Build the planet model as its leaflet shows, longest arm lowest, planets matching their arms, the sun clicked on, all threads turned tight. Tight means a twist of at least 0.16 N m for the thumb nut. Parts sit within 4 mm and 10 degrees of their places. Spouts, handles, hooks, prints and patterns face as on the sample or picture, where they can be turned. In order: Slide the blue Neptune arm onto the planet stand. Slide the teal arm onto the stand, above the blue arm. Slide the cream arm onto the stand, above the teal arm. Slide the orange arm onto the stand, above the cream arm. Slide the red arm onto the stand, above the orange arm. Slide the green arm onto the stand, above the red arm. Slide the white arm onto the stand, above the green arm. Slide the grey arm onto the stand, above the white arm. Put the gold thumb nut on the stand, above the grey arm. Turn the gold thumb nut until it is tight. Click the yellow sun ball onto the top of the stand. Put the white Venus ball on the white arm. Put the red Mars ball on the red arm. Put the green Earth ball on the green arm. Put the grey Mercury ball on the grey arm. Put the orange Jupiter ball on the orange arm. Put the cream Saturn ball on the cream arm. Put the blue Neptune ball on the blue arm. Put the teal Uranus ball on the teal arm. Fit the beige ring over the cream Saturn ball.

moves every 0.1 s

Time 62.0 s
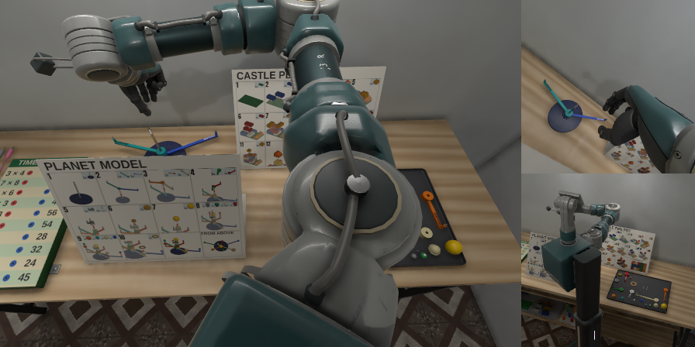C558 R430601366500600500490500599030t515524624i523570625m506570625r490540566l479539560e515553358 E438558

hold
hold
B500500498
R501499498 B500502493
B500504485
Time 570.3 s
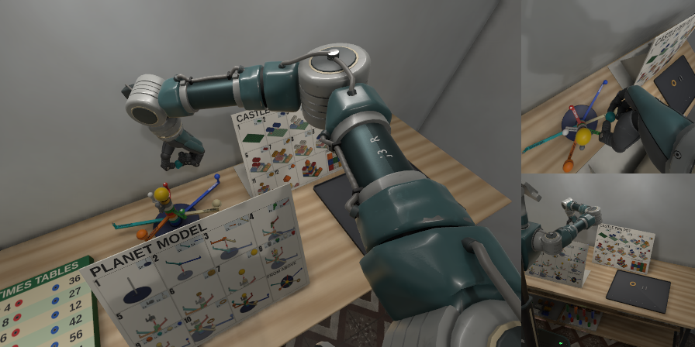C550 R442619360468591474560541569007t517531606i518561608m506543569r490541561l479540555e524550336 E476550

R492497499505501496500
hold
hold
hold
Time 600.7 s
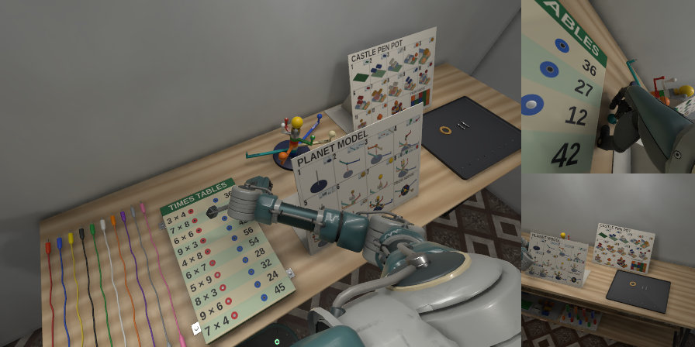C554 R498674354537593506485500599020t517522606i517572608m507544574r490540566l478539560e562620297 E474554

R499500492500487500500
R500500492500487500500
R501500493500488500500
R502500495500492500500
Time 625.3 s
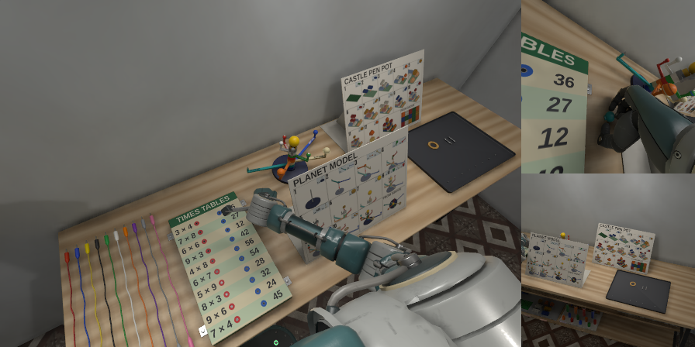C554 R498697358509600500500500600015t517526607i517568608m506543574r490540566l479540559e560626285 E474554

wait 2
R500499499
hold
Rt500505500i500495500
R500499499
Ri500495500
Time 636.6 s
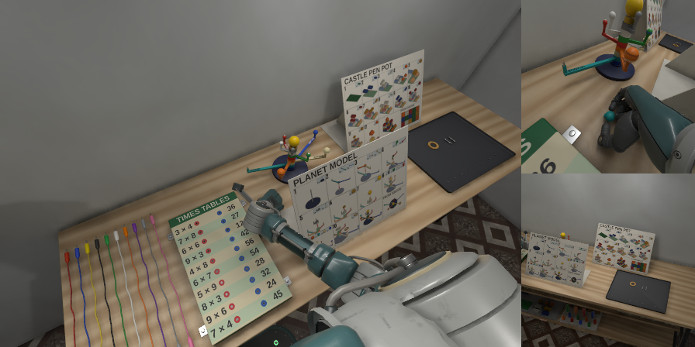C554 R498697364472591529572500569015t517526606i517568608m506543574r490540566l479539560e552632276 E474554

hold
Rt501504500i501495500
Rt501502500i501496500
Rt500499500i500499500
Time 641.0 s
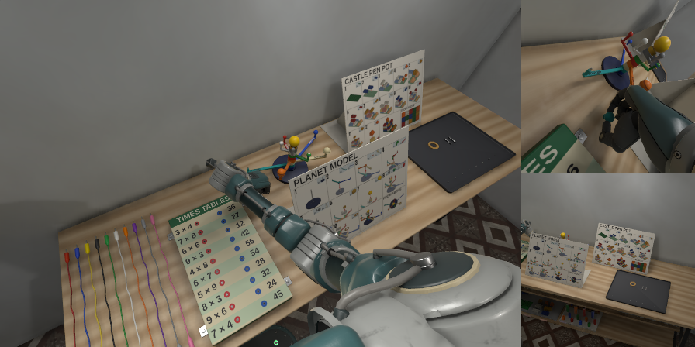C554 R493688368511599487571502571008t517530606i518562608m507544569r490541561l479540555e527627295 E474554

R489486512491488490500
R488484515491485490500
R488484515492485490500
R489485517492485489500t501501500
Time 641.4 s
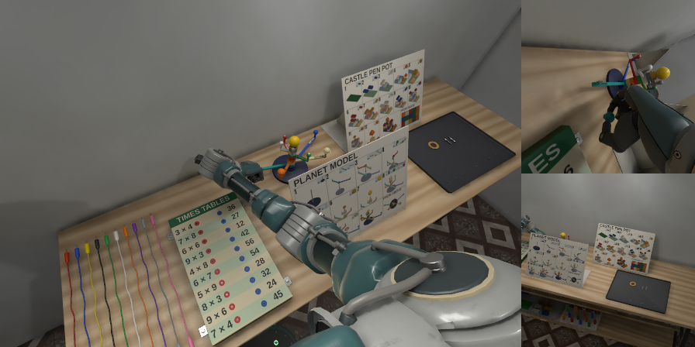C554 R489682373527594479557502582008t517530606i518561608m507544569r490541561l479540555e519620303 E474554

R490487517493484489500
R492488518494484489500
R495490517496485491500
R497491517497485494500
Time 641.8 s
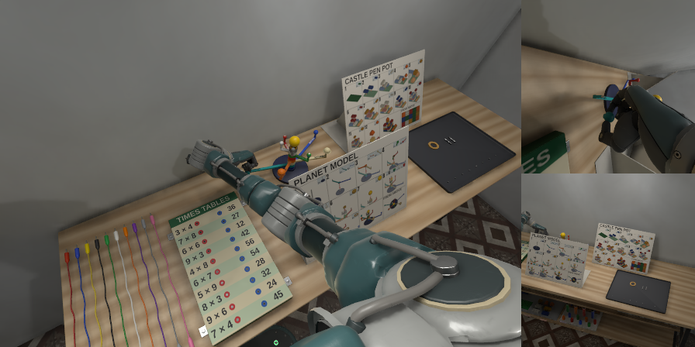C554 R487677381545586478538503592008t518530607i518561608m507544569r490541561l479540555e513614309 E474554

R498493516499484497500
R500494516499484498500
R502496515500485498500
R502497514500487498500
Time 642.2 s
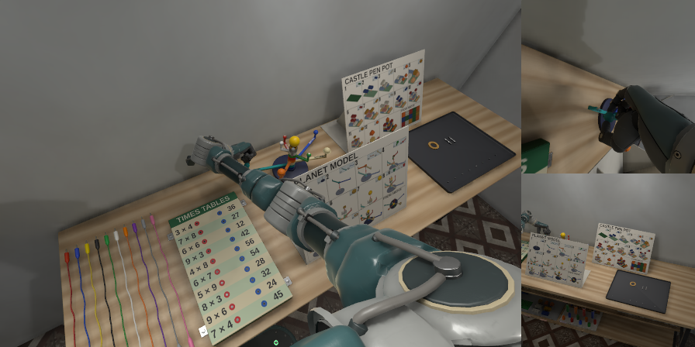C554 R487675388553584487518504598008t518530607i518561608m507544569r490541561l479540555e515612311 E474554

R501498511500490499500
R501499506500494499500
hold
hold
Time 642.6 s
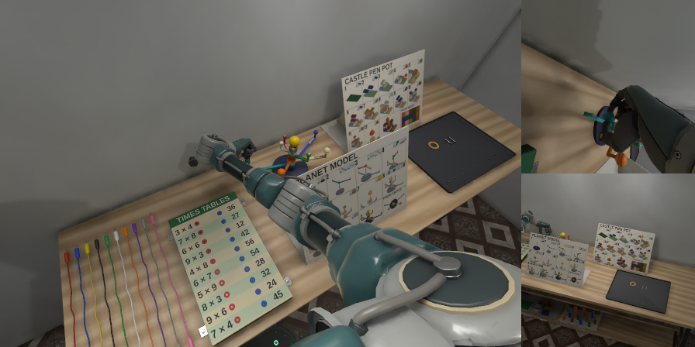C554 R487674392555583492508504600008t518530607i518561608m507544569r490541561l479540555e516612312 E474554

hold
hold
R499498499e495500498
Re491503494
Re488505490
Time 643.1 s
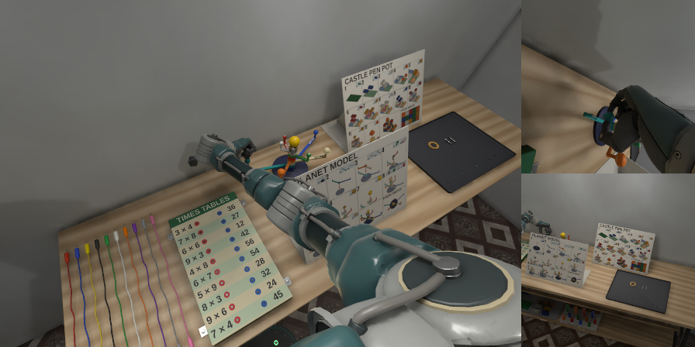C554 R487674392555583492508504600008t518530607i518561608m507544569r490541561l479540555e515613311 E474554

Re488506489
R500499499e487505490
R500499499e487504490
Re490501494
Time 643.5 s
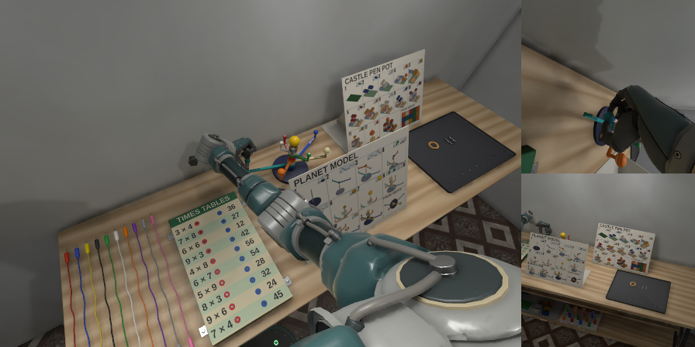C554 R487674392554583492508504600008t518530607i518561608m507544569r490541561l479540555e510615306 E474554

hold
hold
hold
R500502498499500501500t501502498i500498499
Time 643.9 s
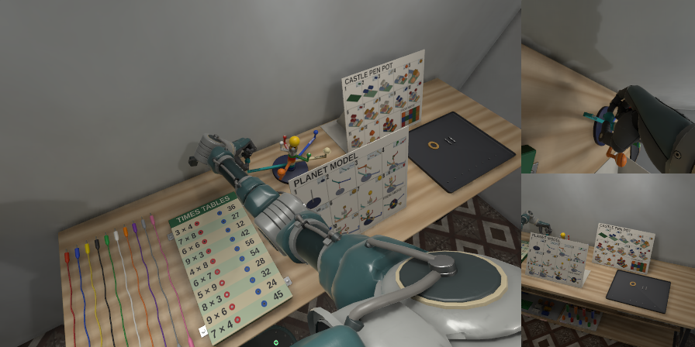C554 R487674392555583492508504600008t518530607i518561608m507544569r490541561l479540555e509616306 E474554

R500506497497500502500
R500507497496500502500
R500506498
R500505498
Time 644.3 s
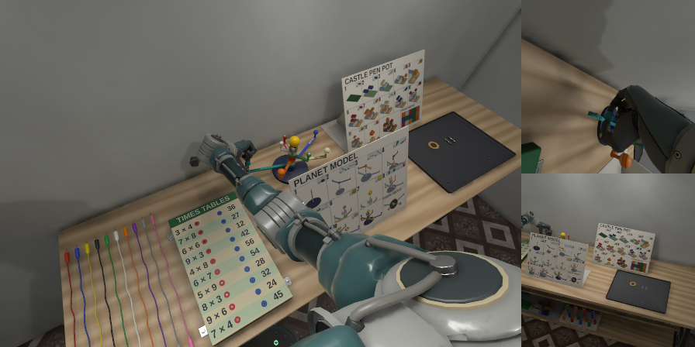C554 R487678391553584489508508599007t519531606i518562608m507544569r490541561l479540555e509615306 E474554

R500505498
R500503498t499500499
R500501499
hold
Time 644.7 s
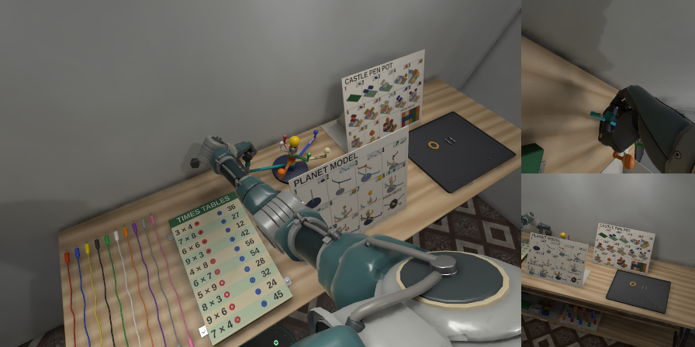C554 R487679391553584489508508599008t518530606i518562608m507544569r490541561l479540555e509615306 E474554

hold
hold
R500500498
R500501498
R500502498
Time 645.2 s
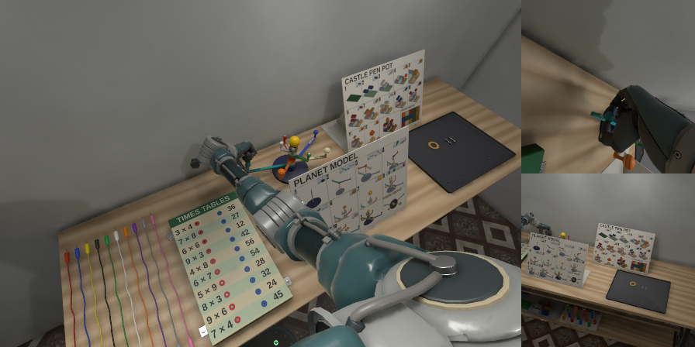C554 R487679391553584489508508599008t518530606i518562608m507544569r490541561l479540555e508614306 E474554

R500501498
R500501498
hold
hold
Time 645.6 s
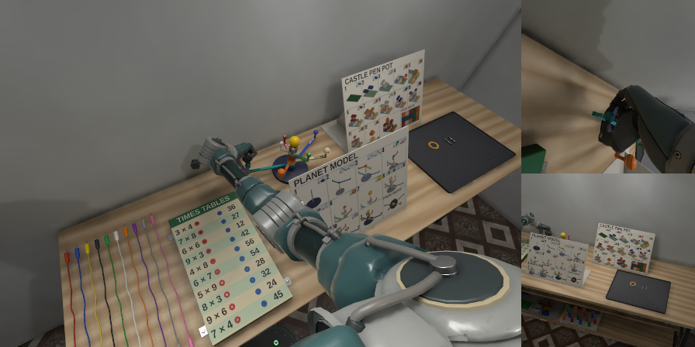C554 R487680391553584489508508599008t518530606i518562608m507544569r490541561l479540555e508614306 E474554

hold
hold
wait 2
R500499499
hold
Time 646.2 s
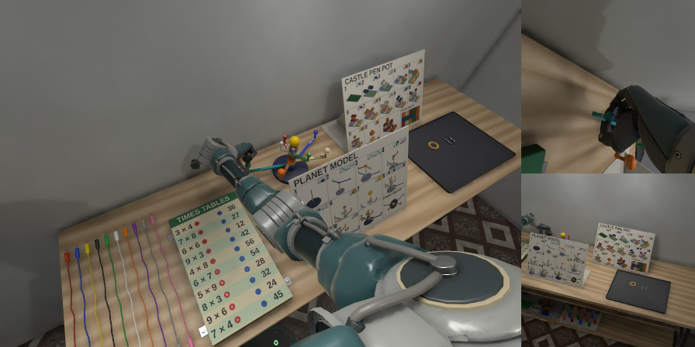C554 R487680391553584489508508599008t518530606i518562608m507544569r490541561l479540555e508614306 E474554

hold
hold
hold
hold
R500500499
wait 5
R500499498
hold
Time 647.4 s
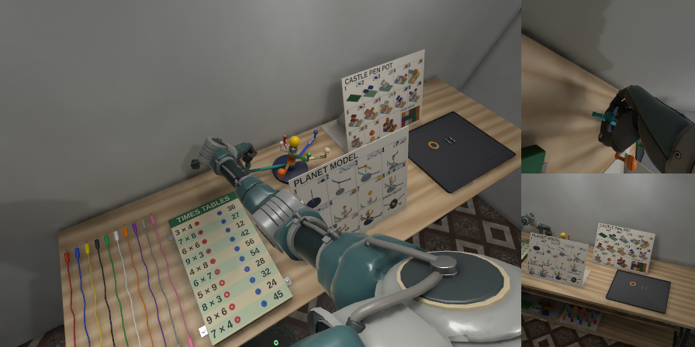C554 R487680391553584489508508599008t518530606i518562608m507544569r490541561l479540555e508614307 E474554

hold
hold
hold
hold
hold
R500500498
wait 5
Ri500498499
Ri500499500
R500499499t500499500i500501500
Rt500498500i500502500
Rt500497501i500502500
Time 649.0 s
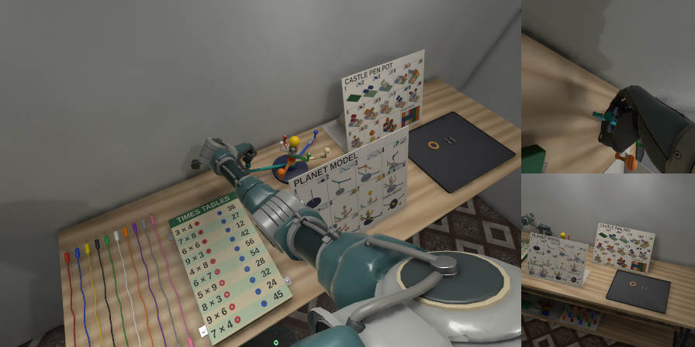C554 R488681391553584489508508599010t518529606i518563608m507544569r490541561l479540555e508614307 E474554

Rt500498500i500502500
Ri500502500m500500501r500500501l500500501
Rm500500503r500500502l500500502
Rm500499504l500499503
Rm500500504r500500502
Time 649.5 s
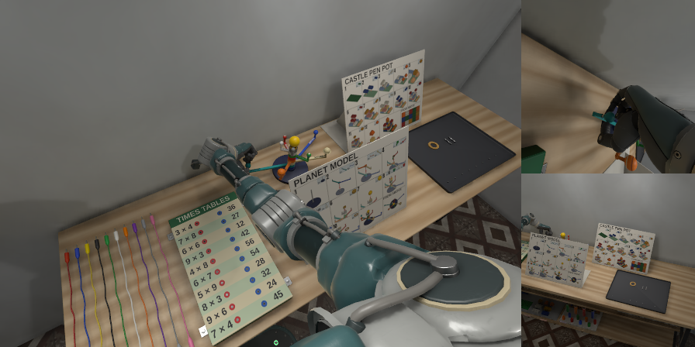C554 R488681391553584489508508599012t518527606i518566608m507543572r490541563l478540558e508614307 E474554

Rr500500502l500499502
Rt500500501
Rm500500501r500500502
Rl501500501
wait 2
R500498498501500500500
R499496498502500500500
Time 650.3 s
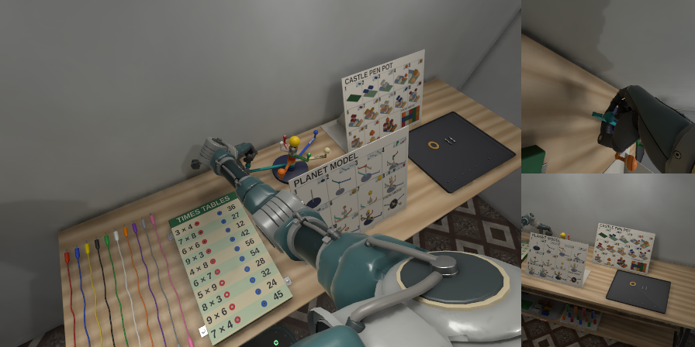C554 R488680391553584489508507599013t518527607i518566608m507544574r490541566l479539560e508614306 E474554

R499496498503500500500
R499495498504500501500
R499496498504500501500
R499496498504500500500
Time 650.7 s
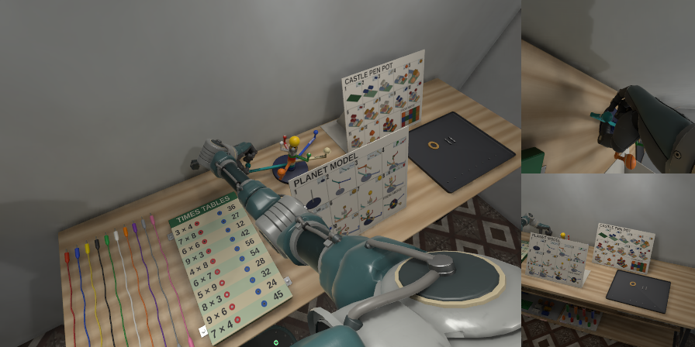C554 R487679391552585494508503600013t518527607i518566608m506544574r490541566l479539560e510616305 E474554

hold
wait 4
R500499499
R501499499
hold
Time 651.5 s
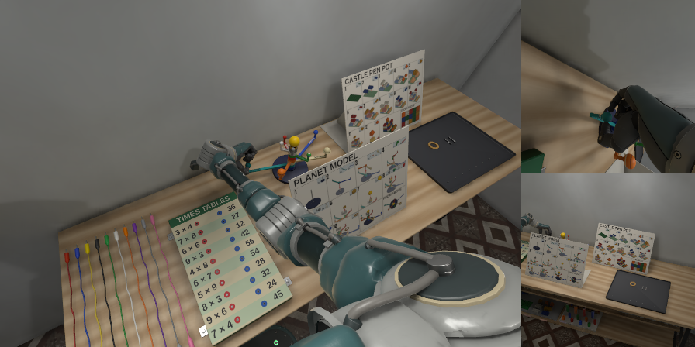C554 R487679391553585495508501600013t518527607i518566608m507544574r490541566l479539560e510617304 E474554

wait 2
Rt500503500i500497500
Rt500502499i500499500
Rt500504499i500497499m500500497r500500498l500500498
Rt500503500i500498500m499500500r500499501l500500499
Rt500501500i500498500m499500500r500499500
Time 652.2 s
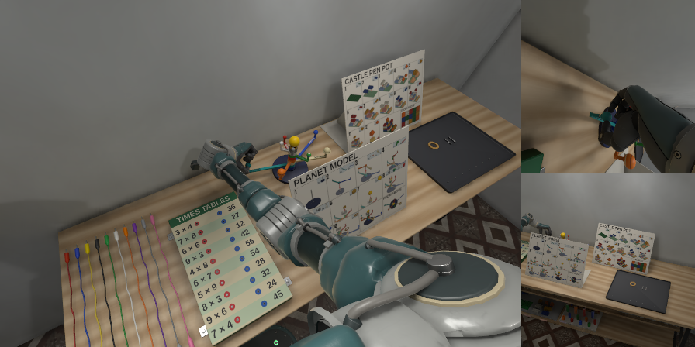C554 R488679391553585495508501600008t518531606i518563607m506544573r490540565l479539559e510617304 E474554

Rt500502499i500497499m500500498r500500498l500501498
hold
Rt500503499i500496499m500500497r500500497l501500497
Rm500500497r500500497l500500498
Rt500504499m500500497l500500498
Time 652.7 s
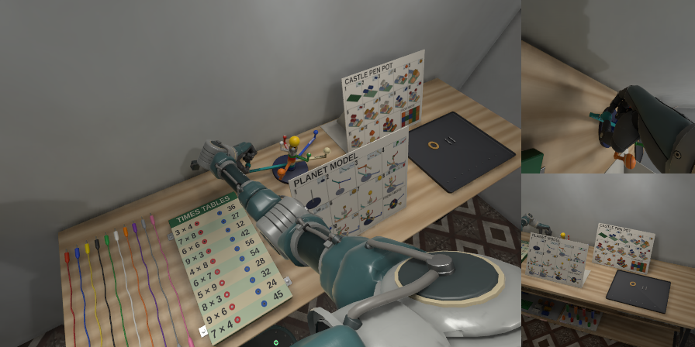C554 R488679391553585495508501600006t518531606i518561607m506544570r491540562l479540556e510617304 E474554

Rm500500497r499500497l500500498
Rm500500497r499501498l500501498
Rt500503499
Rt500502499i500498499
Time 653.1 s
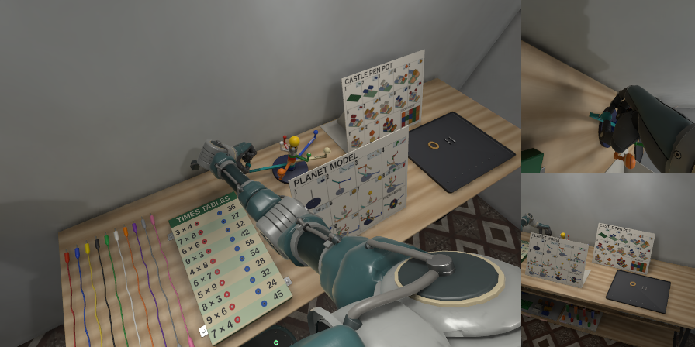C554 R488679391553585495508501600006t517532607i518561608m506544566r490541559l478541553e510617304 E474554

Rt500501499m500500501r500501501l501500501
Rm500500503r500500502l501499502
Ri500499500m500500504r500500502l501499502
Rr500500502l500499502
Rm500500502r500500502
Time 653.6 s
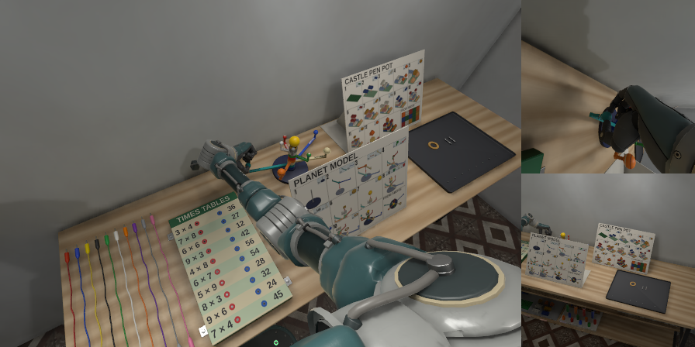C554 R488679391553585495508501600006t517532606i518562608m506544569r490541561l479540555e510617304 E474554

Rl500500501
R500500499
R500501499m500500501l501500501
Rr500500501
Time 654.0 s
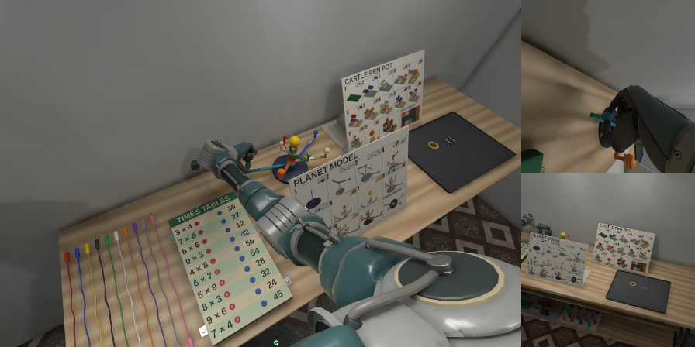C554 R488679392553585495508501600006t517532606i518562608m506543570r490541563l479540557e510617305 E474554

Ri500498499
hold
Ri501497499r500500499l500500499
Rt501502500m500500499
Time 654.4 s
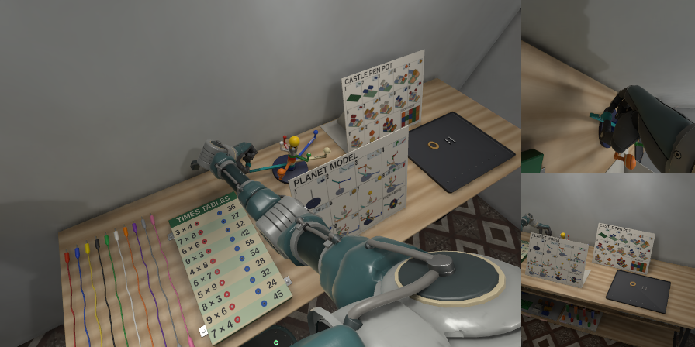C554 R487679392552585495508501600006t517532606i518562608m506543571r490541563l479540557e510617305 E474554

Ri501496499m500500498r500500498l500500498
Rm500500497r500501498
Rt501502499i500497499l500501499
Ri500498499
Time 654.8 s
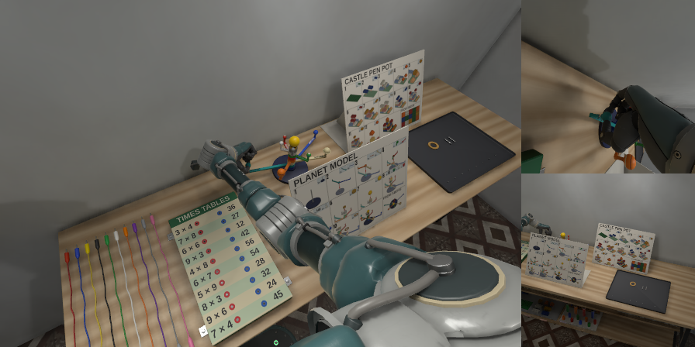C554 R487679392552585495508501600006t517531607i518561608m506543568r490541561l479540555e510617305 E474554

Rt501501499i500499499m500500501
R500501498i500499500m500500502r500499501l501499501
R500501497m500500503r500499502l501499502
hold
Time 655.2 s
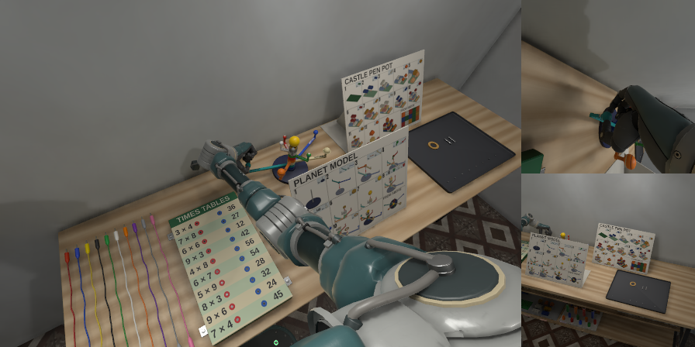C554 R487679392552585495508501600006t518532606i518562608m506543570r490541562l479540556e510617305 E474554

R500501497i500497499m500501500
Rm500500499r500500499l500500499
hold
hold
Rt500501500
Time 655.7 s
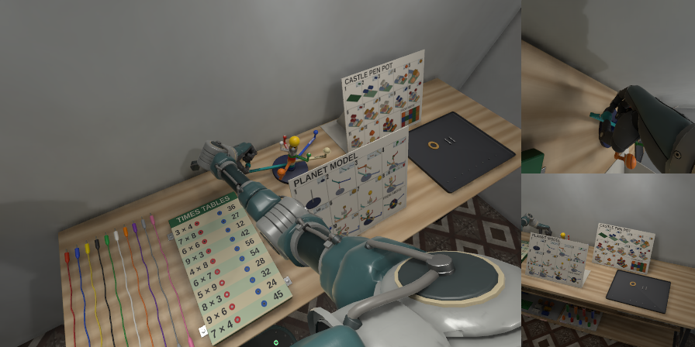C554 R487679391552585495508501600006t518532606i518562608m506543569r490541562l479539556e510617304 E474554

hold
hold
Rt501503499i501495498
Rt501507498i502492497m500501498r500501498l500501499
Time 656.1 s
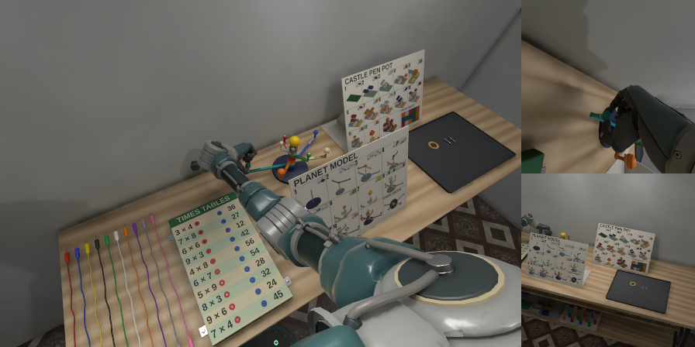C554 R488679391552585495508501600006t518532606i518561607m506543569r490541562l479539556e510617304 E474554

Rt501508496i502491496m500500497r500500497l501501498
Rm500500497r500500497l501501498
Rm500500497r500501497l500501498
Rm500500497l500500498
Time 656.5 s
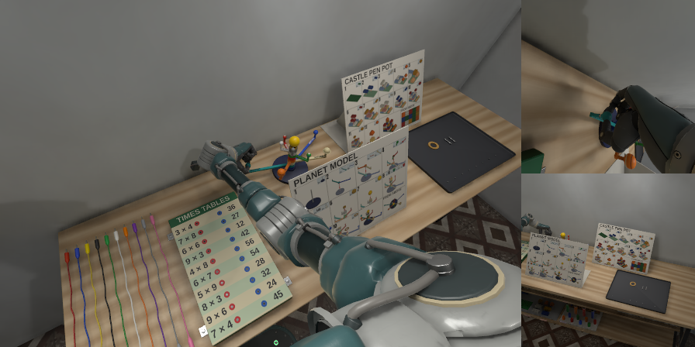C554 R488679391552585495508501600006t518532606i519561607m506544565r490542558l479541553e510617304 E474554

Rm500501498r499501498l500501498
hold
hold
R500502498m500501499r500501499
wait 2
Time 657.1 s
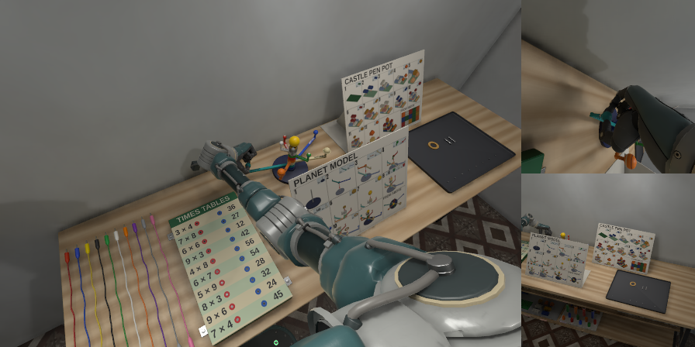C554 R488679391552585495508501600006t518532606i519561607m506545563r490543556l478542551e510617305 E474554

R499502497
hold
hold
hold
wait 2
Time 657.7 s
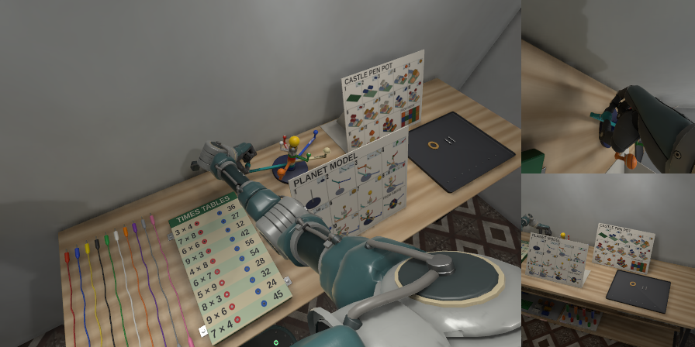C554 R487679391553585495508501600006t518532606i519561607m506545563r490543556l478542551e510617304 E474554

R500502498
R500503498
hold
R500504498
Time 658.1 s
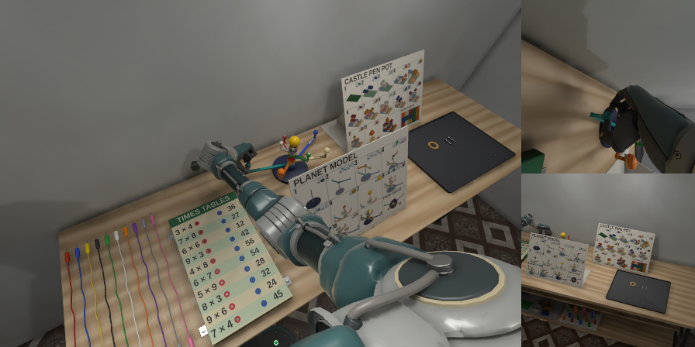C554 R487679392552585495508501600006t517532606i519561607m506545563r490543556l478542551e510617305 E474554

hold
hold
hold
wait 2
R500503497t502510496i501490496
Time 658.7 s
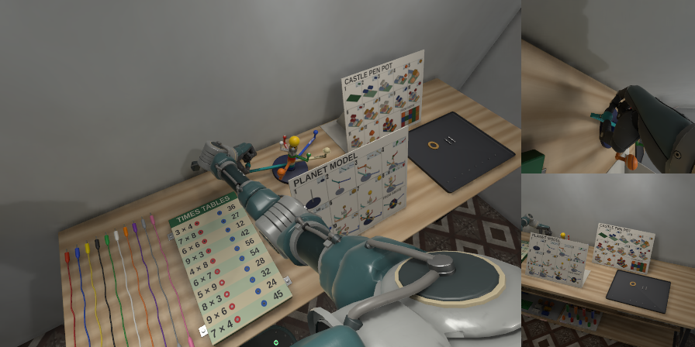C554 R487680392552585495508501600006t517532606i519561607m506545563r490543556l478542551e510617305 E474554

R500504496i501490495
hold
R501505496
hold
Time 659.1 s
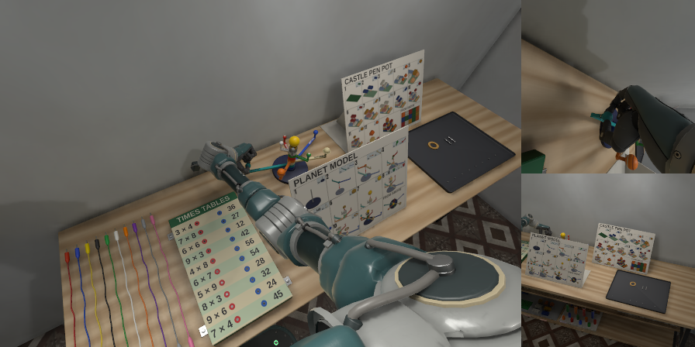C554 R487680392552585495508501600006t517532606i518561607m506545563r490543556l478542551e510617305 E474554

hold
hold
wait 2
R500505496
hold
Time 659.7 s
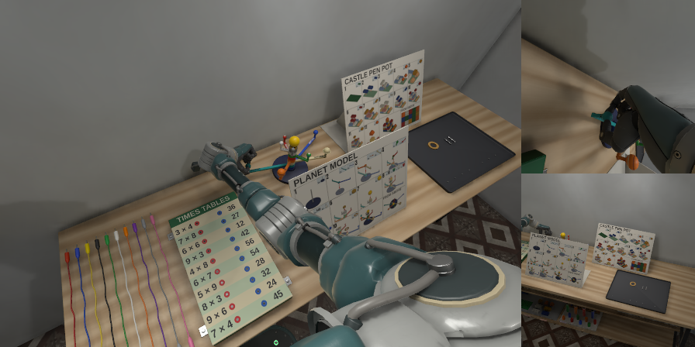C554 R488680392552585495508501600006t517532606i518561607m506545563r490543556l478542551e510617305 E474554

R500506496
R501506496
hold
hold
hold
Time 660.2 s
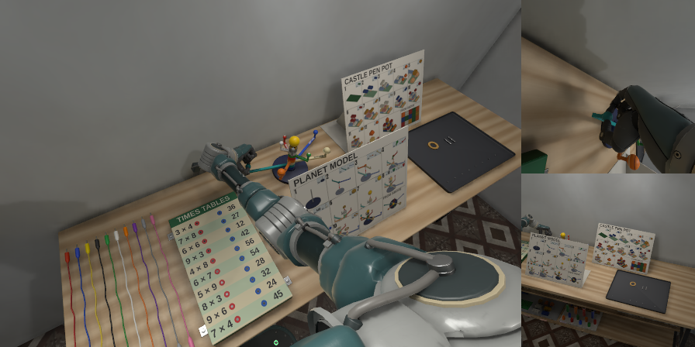C554 R488681392552585495508501600006t517532606i518561607m506545563r490543556l478542551e510617305 E474554

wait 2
R500505497
hold
R500506497
hold
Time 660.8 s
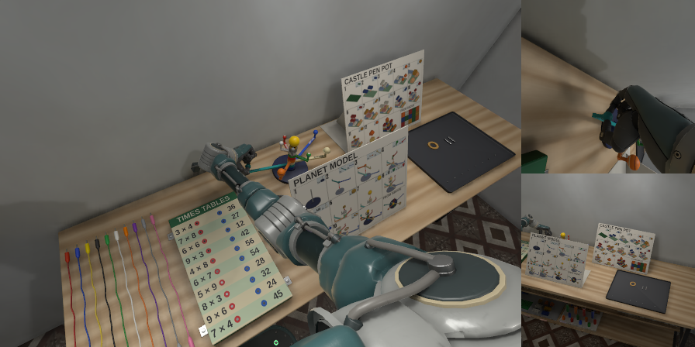C554 R487681392552585495508501600006t517532606i518561607m506545563r490543556l478542551e509616305 E474554

R501506496
hold
hold
Rt503511495i502490496
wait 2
R501504497
R500502498
R500500498
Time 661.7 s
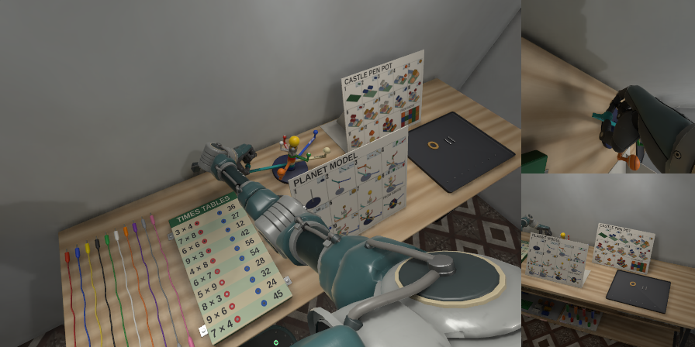C554 R487681392552585495508501600006t518532606i518561607m506545563r490543556l478542551e509616305 E474554

R500498498
hold
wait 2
Rt501505498i501495498
Rt499500500i500499500
